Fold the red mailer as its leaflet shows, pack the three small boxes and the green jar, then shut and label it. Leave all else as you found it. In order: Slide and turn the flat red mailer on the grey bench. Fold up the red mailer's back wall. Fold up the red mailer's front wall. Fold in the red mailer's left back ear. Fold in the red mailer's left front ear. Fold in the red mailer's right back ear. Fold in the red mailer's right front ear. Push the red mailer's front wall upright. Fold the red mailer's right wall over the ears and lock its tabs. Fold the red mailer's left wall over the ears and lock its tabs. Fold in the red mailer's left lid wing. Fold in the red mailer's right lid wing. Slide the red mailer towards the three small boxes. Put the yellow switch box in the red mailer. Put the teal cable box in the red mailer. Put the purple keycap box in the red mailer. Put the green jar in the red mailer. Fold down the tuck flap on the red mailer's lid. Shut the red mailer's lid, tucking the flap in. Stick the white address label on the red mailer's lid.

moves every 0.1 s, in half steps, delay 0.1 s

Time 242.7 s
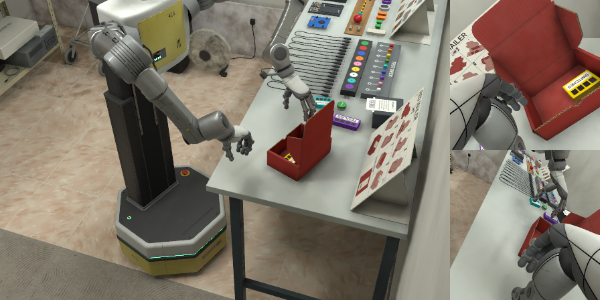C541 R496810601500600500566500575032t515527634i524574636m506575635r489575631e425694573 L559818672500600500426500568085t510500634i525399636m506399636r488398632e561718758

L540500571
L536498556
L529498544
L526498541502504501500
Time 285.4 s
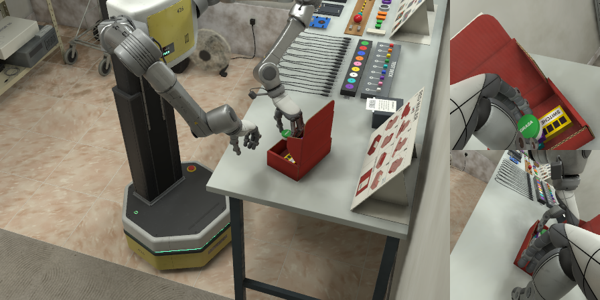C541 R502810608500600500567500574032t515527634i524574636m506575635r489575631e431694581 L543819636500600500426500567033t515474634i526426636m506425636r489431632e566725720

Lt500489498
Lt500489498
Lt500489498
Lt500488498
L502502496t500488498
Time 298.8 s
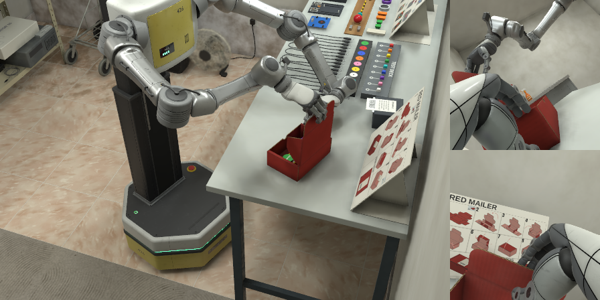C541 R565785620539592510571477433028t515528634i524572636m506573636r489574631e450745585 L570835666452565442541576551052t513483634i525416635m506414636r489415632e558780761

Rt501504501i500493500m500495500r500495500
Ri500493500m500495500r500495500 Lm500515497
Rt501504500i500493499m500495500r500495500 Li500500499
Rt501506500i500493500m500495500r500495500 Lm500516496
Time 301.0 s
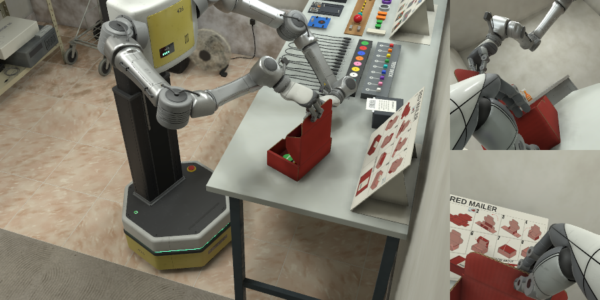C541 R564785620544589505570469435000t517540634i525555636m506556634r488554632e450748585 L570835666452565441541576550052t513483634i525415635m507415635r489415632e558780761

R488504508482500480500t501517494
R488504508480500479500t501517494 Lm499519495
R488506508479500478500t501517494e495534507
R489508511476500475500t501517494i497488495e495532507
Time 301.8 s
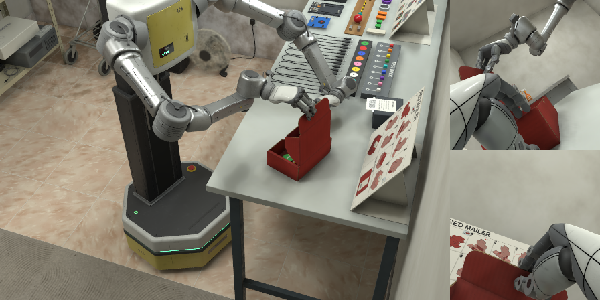C541 R561786624572567479552429452000t517541634i525557636m506556634r489554632e446763587 L569835666452565441542576550052t513483634i525415635m506415635r489415632e558780761

R493516506479500478500t501516494e502524512
R493518506479500478500t501516495e501528513
R493518508480500479500t500515495e501528513
R493520506483500482500t500515495m500497498r500496498e503524514
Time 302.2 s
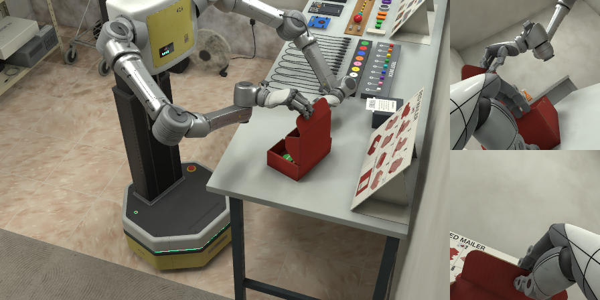C541 R559787625580552472541417462000t517542634i525557636m506556634r489554632e446768590 L569835666452565441542576550052t513483634i525415635m506415635r489415632e558780761

R493524506486500486500t500515495e502520512
R493528506487500488500t500515494i497486494 Lm500518495
R493530506492500493500t500514495
R496532505t500514495
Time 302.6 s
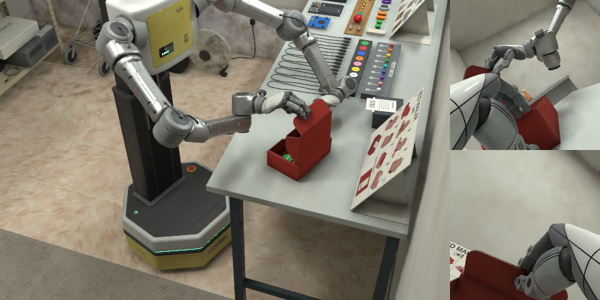C541 R557790627585540467531410471000t517542634i525556636m507556634r489555632e447772592 L569835666452565441542576550052t513483634i525415635m506415635r489415632e558780761

R497526501t500514495i497488495
Rt500515495r500494497 Lm500518495
Rt500516494i498490496
R502506496t500516494
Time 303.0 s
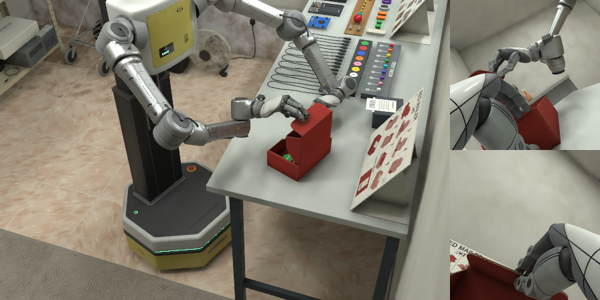C541 R557794628586539467531409472000t517541634i524555635m507556634r488556632e446774593 L569835665452565441541576550052t513483634i525415635m507415635r489415632e558780761

Rt500516494r500494497
R501508498t500508497i499495498m500499499r500497499
R497512503503500503500t500500501i499500500m500499500r500499500
R494516504505500504500t500499500i499501500m500501500r500501500
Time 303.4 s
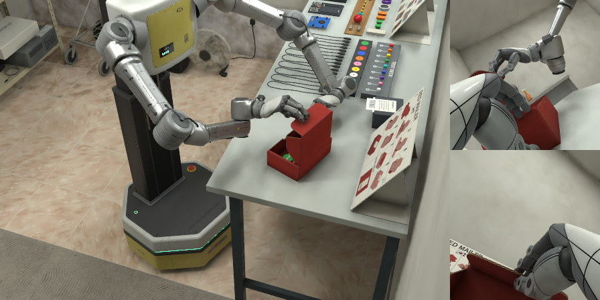C541 R556795628585540467532410471000t517539635i525555636m507556633r488556632e446774593 L569835665452565441541576550052t513483634i525415635m507415635r489415632e558780761

R495518502505500504500
R497518501505500504500t500500499i500501500m500501500r500500499
R497518501505502504500i500501500m500501500r500500499
R497518501505502504500t500497499i500505499m500504499r500503499
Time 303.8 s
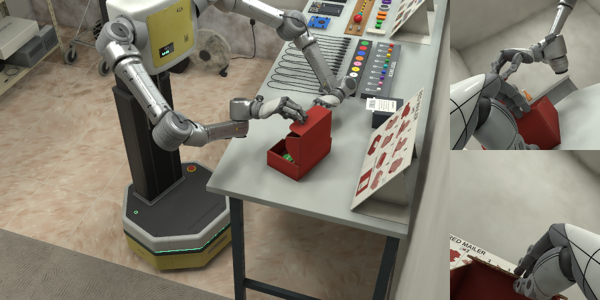C541 R555797629585543468533411469005t516537635i525557636m507559634r488560632e445776593 L569835665452565441541576550052t513483634i525415635m507415635r489415632e558780761

R497520501505500504500t499493499i501513499m500509500r501509499e501502503 Lm500518496
R498520499505500504500t498489499i500515499m499514500r501507498
R500518500505500504500t498489500i500514500m499517500r501510498
R500518500505500504500t499491500i500510501m499516500r500511497
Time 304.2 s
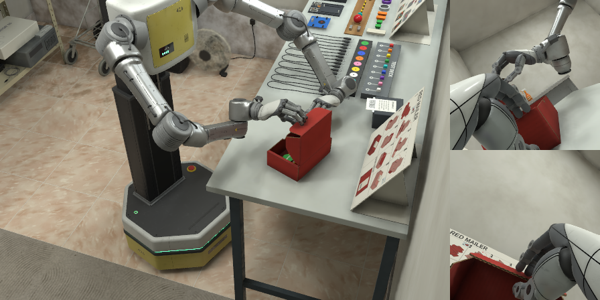C541 R555801629583545468535412467030t515527634i525572635m506575634r489575632e445777594 L569835665452565441541576551052t513483634i525415635m507415635r489415632e558780761

R498518499504500506500t499496500m500507500r500510498
R498518499504500506500t500499500i500503500m500499501
R499518497507500505500m500495501
R501518498507500505500m500493500r500498501 Lm499518495
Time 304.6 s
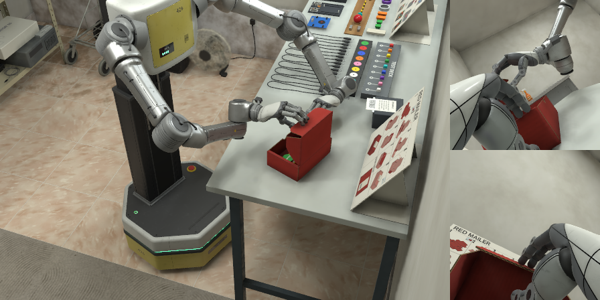C541 R554804630582548470538414465042t514523634i525578635m506585636r489585630e444778594 L569835665452565441541576551052t513483634i525415635m507415635r489415632e558780761

R501520498m500490499r500495501
R501516498503500503500m500489499r500495502
R502510496m500489498r499494501
Rm500491498r499494501
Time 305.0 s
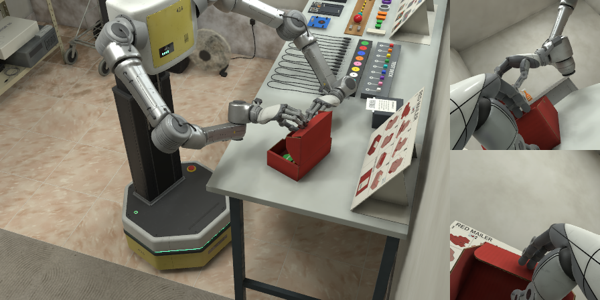C541 R554807630581550471539415463038t514523634i525578635m507577635r489582632e444780595 L569835666452565441541576550052t513483634i525415635m506415635r489415632e558780761

R502504496501500503500m500494499
Rm500498500r500494499
Rm500504501r500493499
R499498497m500506501r500493499
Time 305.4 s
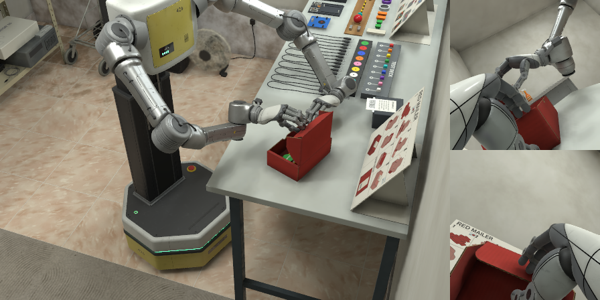C541 R554807630581550471539416463035t514524634i525578635m507573635r489580632e444780595 L569835666452565441541576550052t513483634i525415635m506415635r489415632e558780761

R495474502r500494499e504484491
R491448505e504472484
R494438504507500505500e503468482
R497440501509500510500e501468481
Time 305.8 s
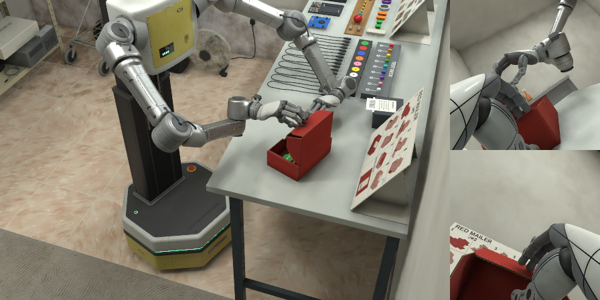C541 R553799631581552471540416463038t514524634i525578635m507578635r489575631e444775592 L569835665452565441541576550052t513483634i525415635m507415635r489415632e558780761

R494446504512500513500r500502500e501470483
R487448510515500515500r500504500e501472487
R481452516517500516500e504474491
R477458519518500518500e506474492
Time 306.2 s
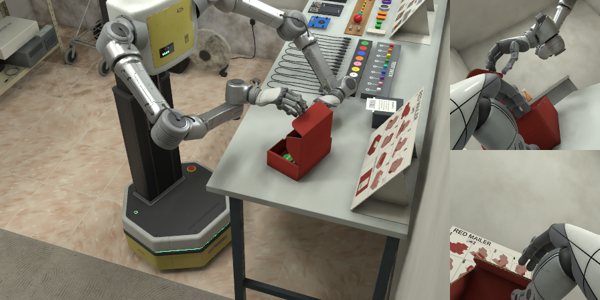C541 R550787633574564478550427453038t514524634i525578635m507578635r489577631e445768589 L569835665452565441541576550052t513483634i525415635m506415635r489415632e558780761

R480464518520500521500
R487472512521502524500
R497480501518502525500
R507484492516502524500e511466494
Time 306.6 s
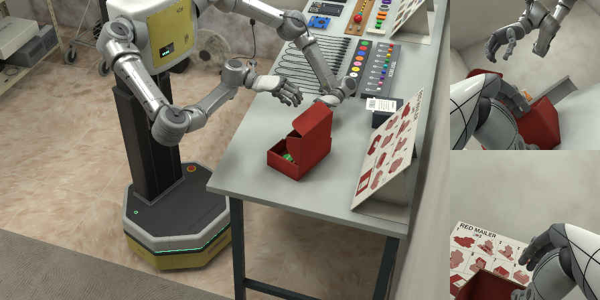C541 R547781636561579489561445443038t514524634i525578635m507578635r489578631e446763587 L569835666452565441541576550052t513483634i525415635m506415635r489415632e558780761

R518486483516502524500
R524488478517502527500
R528490473516502528500
R533490468516504528500
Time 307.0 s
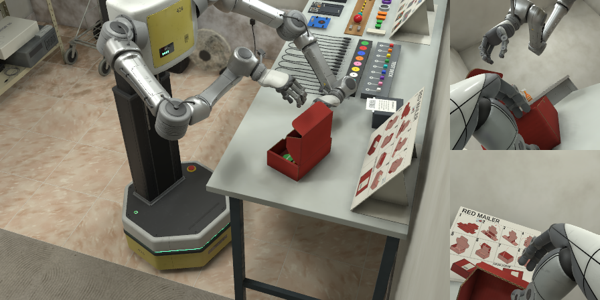C541 R551780633546589498568463437038t514524634i525578635m507578635r489578631e449755587 L569835665452565441541576550052t513483634i525415635m506415635r489415632e558780761

R536494465519504527500e521456502
R539498464520502525500
R541518458522500526500
R542538457522500524500
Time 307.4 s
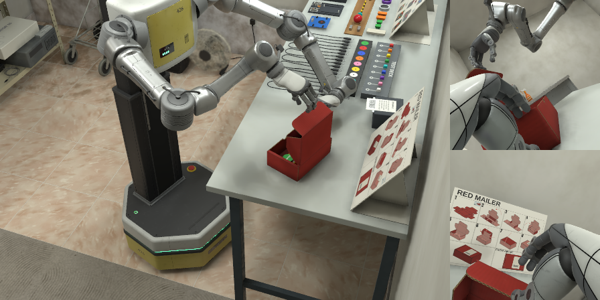C541 R559780626526596511573488432038t514524634i525578635m507578635r489578631e454748588 L569835666452565441541576550052t513483634i525415635m506415635r489415632e558780761

R527528472514500514500
R508510490
Li500501500
hold
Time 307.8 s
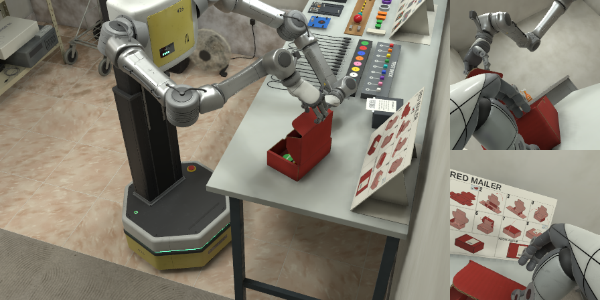C541 R564785621517597519573501432038t514524634i525578635m507578635r489578631e456748589 L569835666452565441542576550052t513483634i525415635m507415635r489415632e558780761

hold
hold
hold
R498502499
hold
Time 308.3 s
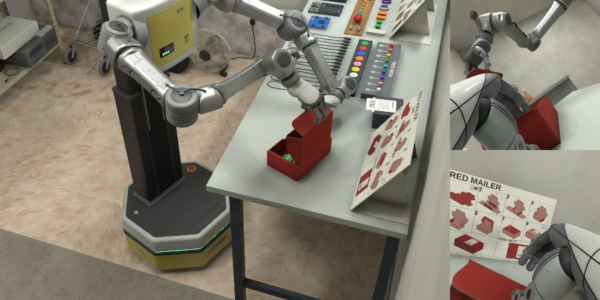C541 R564785621517597519573500432038t514524634i525578635m507578635r489578631e456748589 L569835666452565441541576550052t513483634i525415635m506415635r489415632e558780761

hold
hold
R489520511
R478540521497498497500
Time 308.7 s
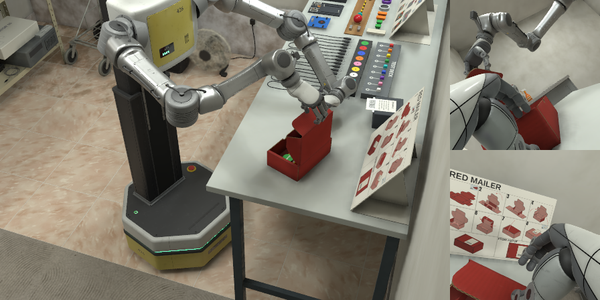C541 R563787622517597519573500432038t514524634i525578635m507578635r489578631e455749589 L569835666452565441541576550052t513483634i525415635m506415635r489415632e558780761

R468544530491498490500
R460540535488500487500e480538496
R459540537485500483500
R463540532485500483500
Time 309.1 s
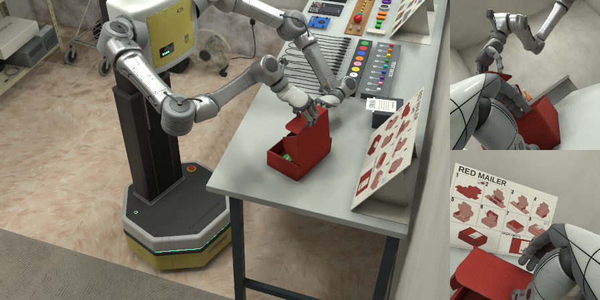C541 R556796629527596510573487433037t514524634i525578635m507577635r489578631e451758589 L569835666452565441541576550052t513483634i525415635m506415635r489415632e558780761

R470544526489500489500
R477552519494500493500r500501501
R481548514498498484500
R479544513499496476500e459556500
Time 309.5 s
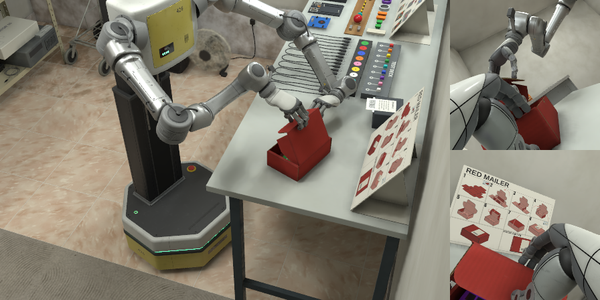C541 R550806634539592505571474435039t514523634i525578635m507578635r489579632e446769590 L569835666452565441541576550052t513483634i525416635m507415635r489415632e558780761

R479544515498496480500r500499500e464552505
R481544514493498484500e477544510
R484544513489500485500
R486542514486500486500t500502500
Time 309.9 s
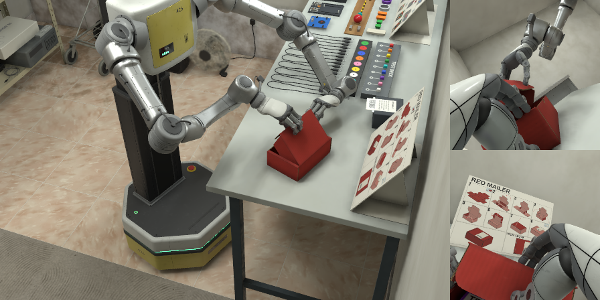C541 R547813637549587501568462437040t514522634i525578635m507578635r489579632e440779592 L569835666452565441541576550051t513483634i525416635m506415635r489415632e558780761

R487540512485500485500t501507500i500498500m500498500
R488536508485500483500t501509499i500497500
R490532509487500484500
R490528509488500487500t501509498i500497499m500497499e492522514 Lm500518496
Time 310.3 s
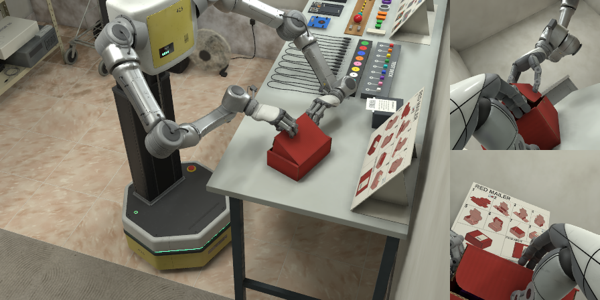C541 R545820639559580492563448442037t514523634i525576635m507578635r489579632e437787595 L569835666452565441541576550051t513483634i525416635m506415635r489415632e558780761

R490522509489500489500m500496499e495516511
R491518507489500489500t500505499i500499500e495516511
R494510504t500502500i500501501m500497500
Rt500501500
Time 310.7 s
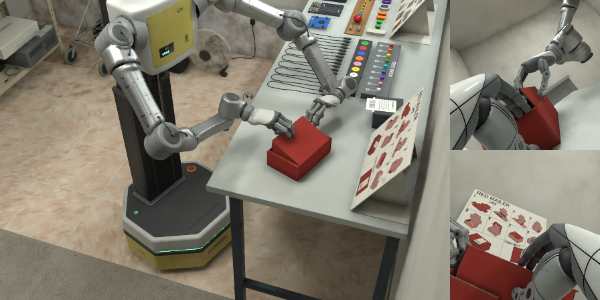C541 R543823640565575486558439446035t515526634i525575635m507579636r489580632e436790598 L569835666452565441541576550051t513483634i525416635m507415635r489415632e558780761

Rt500501500
Rt500501500
R500502500502500501500
R500500500508500507500t499500500
R500500500514502514500i500501500 L498506504
R501500498517502518500m500498499 L502486505
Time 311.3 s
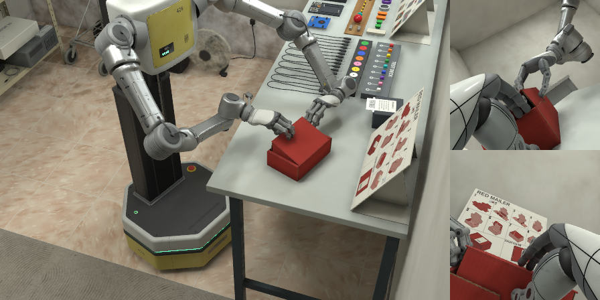C541 R543823640562578489561444444036t514525634i525576636m507578636r489579632e436789597 L569835666452565441541576550051t513483634i525416635m507415635r489415632e558780761

R498500499518502518500t500499500i500502500m499500499e507486492 L509464510
R491502507520502521500 L513452512503502497500m500497501
R484504513520500521500 L513456516m500486504
R481510514517500518500r500498499 L516460519503500497500m500484504
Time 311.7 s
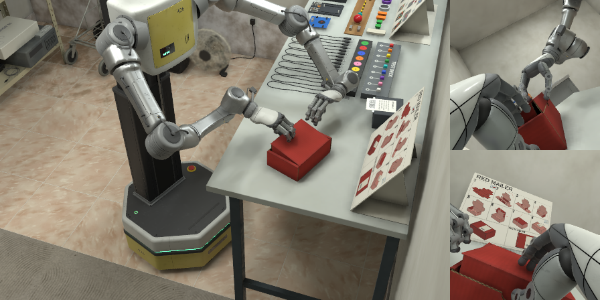C541 R542825642548588502568464436037t514524634i525578636m506578635r489580632e437787596 L573827668453567443543574552046t513483634i525416635m506426634r489415632e561774766

R487512512515500517500r500497499 L517464522506500496500
R494514508508502518500e516488502 L522468526507500494500
R501512509499504517500r500497500e531486508 L525470530507500492500
R503512510492506520500 L528474533510500491500
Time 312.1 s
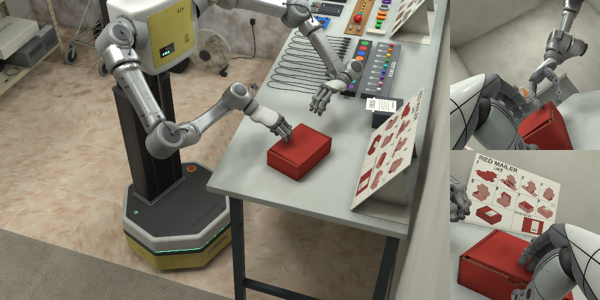C541 R540828644536593506571477433037t514524634i525578636m506578635r489579631e440786597 L578820674456572447546569556051t513483634i525416635m506416636r489415632e563767771

R503510510485506520500r500497500 L529478536513500490500
R500506506488504513500 L530482538513500488500
Rm501499501 L529488540515500489500
Rr500501500 L516494524509502493500
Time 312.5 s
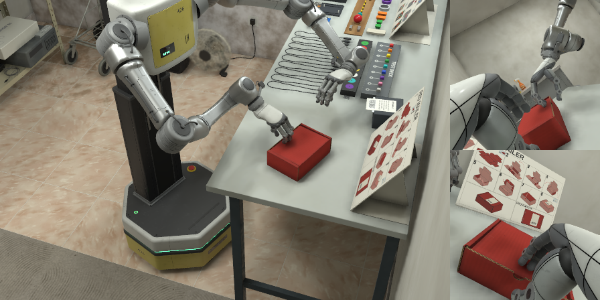C541 R540829646527596498571479432038t514524634i525578636m506579635r489577631e446785600 L585817683462581455551559563051t513483634i525416635m506416636r489415632e564759775

L504496506
hold
Rr500501500
hold
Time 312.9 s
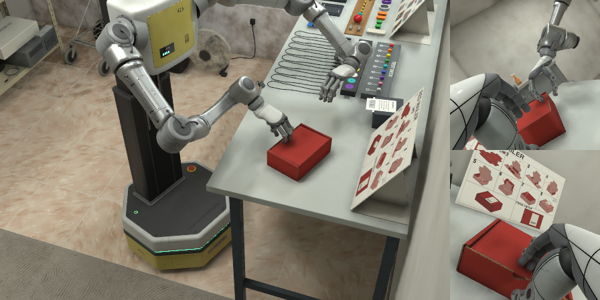C541 R540829645527596498571479432038t514524634i525578636m507578635r489578631e446785600 L586817684463582456552558563051t513483634i525416635m506416636r489415632e565758774

Rm499498500
L496498500
hold
L496498500
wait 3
R498486499m500497500
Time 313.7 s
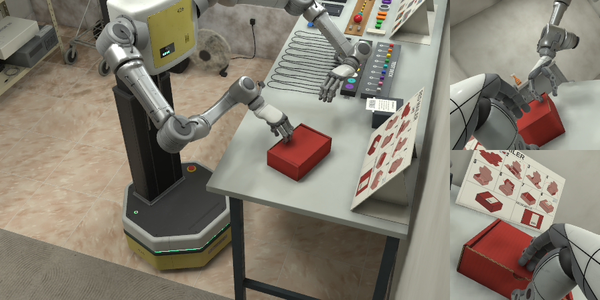C541 R540829646527596498571479433037t514524634i525578636m506578635r489578631e446785600 L586817684463581456552558563051t513483634i525416635m506416636r489415632e565758774

R498470499
R496462498m501500500e507480492
R496468498m500502500
R498476499m500502500
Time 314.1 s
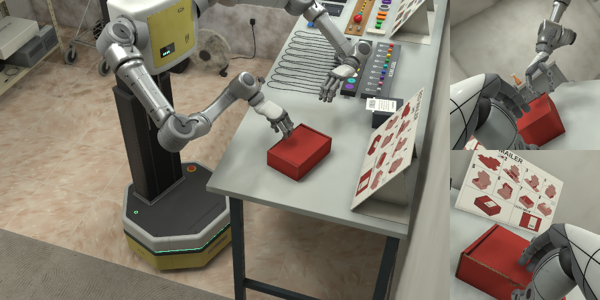C541 R540823645527596498571479432037t514524634i525578636m507577635r489578631e447782599 L586817684463581456552558563051t513483634i525416635m506416636r489415632e564758774

R498484499500498500500
R497486497500496500500
R495488496500496500500
R494488493499496502500
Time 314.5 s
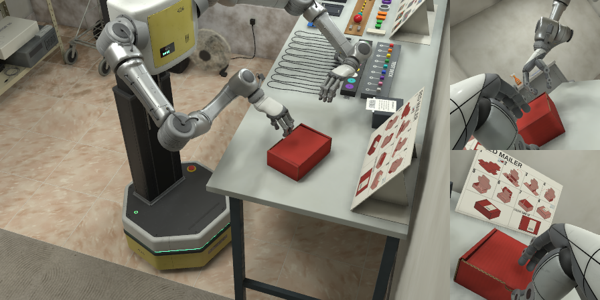C541 R540820645526596499572479434037t514524634i525578636m506578635r489578631e447780597 L586817684463581456552558563051t513483634i525416635m506416636r489415632e564758774

R493488491499494502500
R494488489499492502500
R494488489499492502500
R494488489499490502500
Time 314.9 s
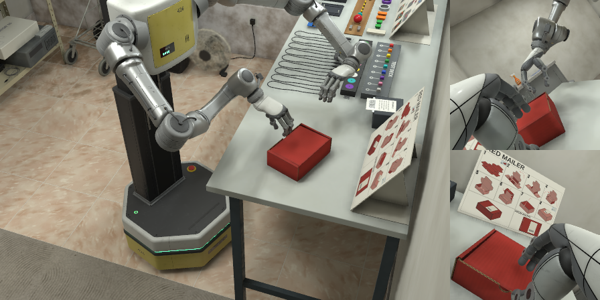C541 R539818642525597500577480439037t514524634i525578636m506578635r489578631e445777594 L586817684463581456552558563051t513483634i525416635m506416636r489415632e564758774

R493490486497488501500
R492490484497486501500
R490492481499486502500e485474474
R490492481499486502500
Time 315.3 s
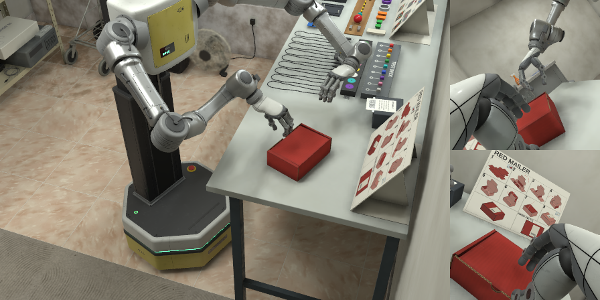C541 R538816639523597500582481446037t514524634i525578636m506578635r489578631e442773589 L586817684463581456552558563051t513483634i525416635m506416636r489415632e564758774

R491490479498484504500
R489490478498482504500
R488492478498482504500
R488492476498480504500
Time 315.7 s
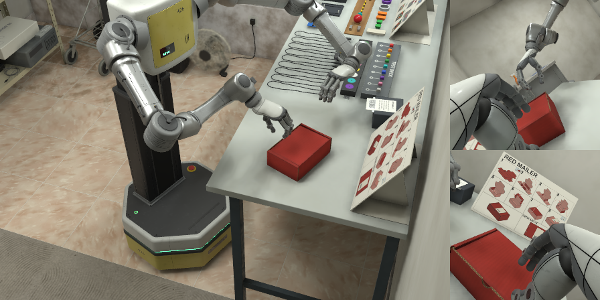C541 R536815634520598502590483460037t514524634i525578636m506578635r489578631e437767584 L586817684463581456552558563051t513483634i525416635m506416636r489415632e565758775

R489492474498480504500
R488494471498478504500
R487494469498478506500
R487494469498476506500e479458478
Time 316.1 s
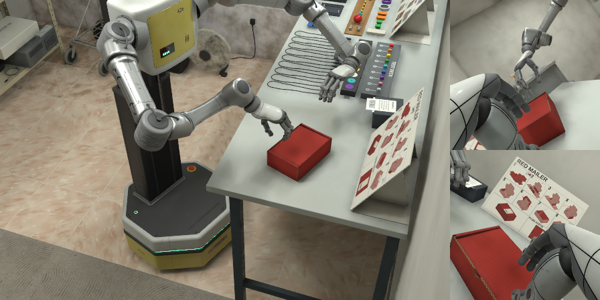C541 R534814628516599503595485474037t514524634i525578636m506578635r489578631e431761578 L586817684463581456552558563051t513483634i525416635m506416636r489415632e565758775

R487494469496474505500e479454478
R486496466496474505500e478454480
R486494466498474506500e482450482
R484496465498472506500
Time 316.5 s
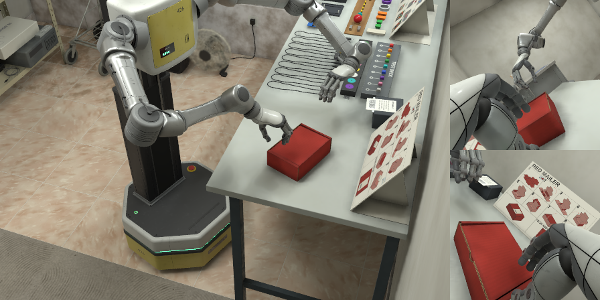C541 R531813621512599503599489494037t514524634i525578636m506578635r489578631e426750574 L586817684463581456552558563051t513483634i525416635m506416636r489415632e564758775

R485494463498470506500
R485494462497470507500
R484496461497470507500
R484496461497468507500
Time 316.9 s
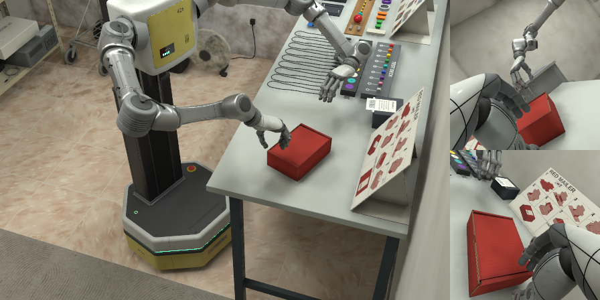C541 R528813613506600503598494517037t514524634i525578636m506578635r489578631e423737571 L586817684463581456552558563051t513483634i525416635m506416636r489415632e565758775

R484496461497466507500
R484496459495466507500
R484496459495468507500
R487496473496480505500
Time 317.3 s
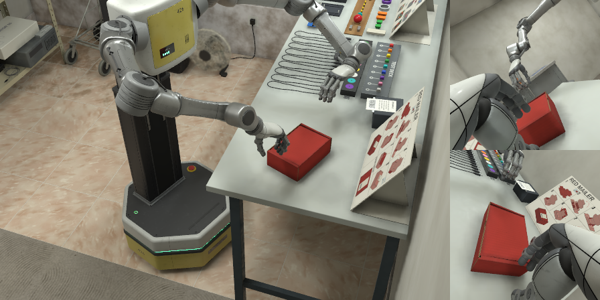C541 R525813604501600501591499542037t514524634i525578636m506578635r489578631e429717574 L586817684463582456552558563051t513483634i525416635m506416636r489415632e564758775

hold
hold
hold
hold
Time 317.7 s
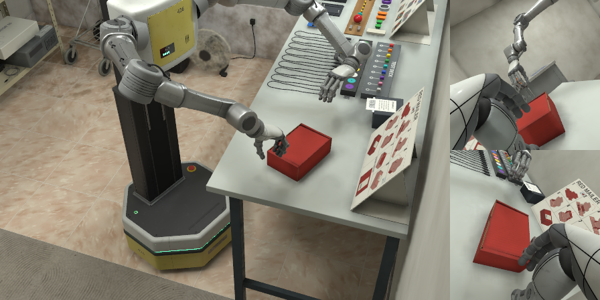C541 R525812602500600500590500544037t514524634i525578636m506578635r489578631e430714575 L586817684463582456552558563051t513483634i525416635m506416636r489415632e564758775

hold
hold
R494498504
R494498504
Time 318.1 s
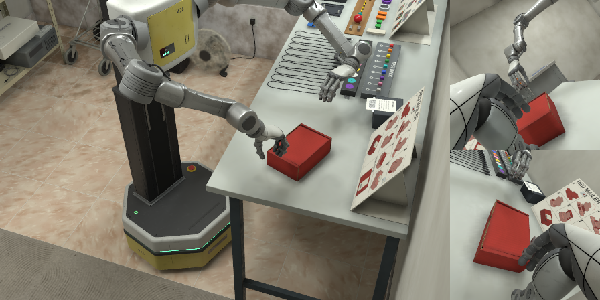C541 R525812603500600500590501544037t514524634i525578636m506578635r489578631e430714575 L586817684463581456552558563051t513483634i525416635m506416636r489415632e564758775

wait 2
Li500499500
Lt499504500i499494501m500506497r500502499
Lt498513501i496484501m499521484r499519491
Lt496522500i494478500m499533464r499537471
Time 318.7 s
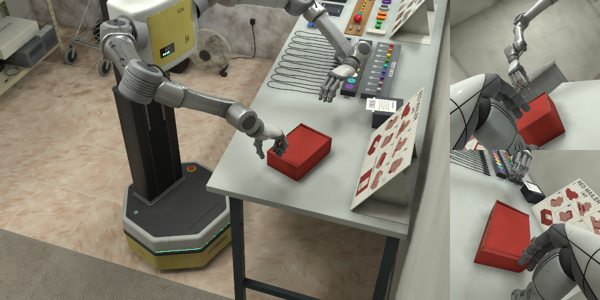C541 R525812603500600500590501544037t514524634i525578636m506578635r489578631e430714575 L586817684463581456552558563055t512487635i524409637m506424631r489420630e564758775

Lt497523499i494479498m501529451r500536452
Li495487498m501515462r501522454
Lm501504481
Lm500501494
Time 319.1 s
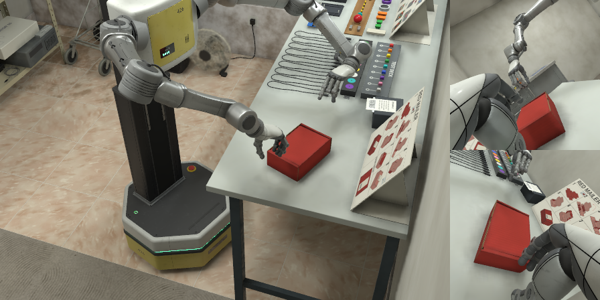C541 R524812603500600500590501544037t514524634i525578636m506578635r489578631e430714575 L586817684463581456552558563073t509510633i517389635m506453582r489457576e564758775

Lr500500494
L497496501501494498500t501496501i500503501
L500492506503480499500t501492501i500506501
L501488509502468501500t502490501i500509501
